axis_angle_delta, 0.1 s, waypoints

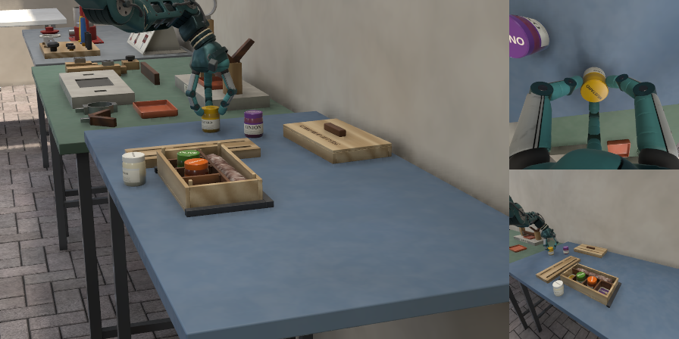R 574 209 58, -1 0 -100, -64 77 1, 41, tips 0 -29 153, 25 15 153, -25 14 153. Base. Camera -299 -1626 491, 46 84 -28, 88 -48 -2

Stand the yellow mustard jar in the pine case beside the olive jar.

position: 0.0 0.0 1.0; gripper: 2.4; thumb: 0.0 1.6 -0.6; index: -1.7 -1.0 -0.8; middle: 1.7 -1.0 -0.8
base: 0.0 0.0 0.0
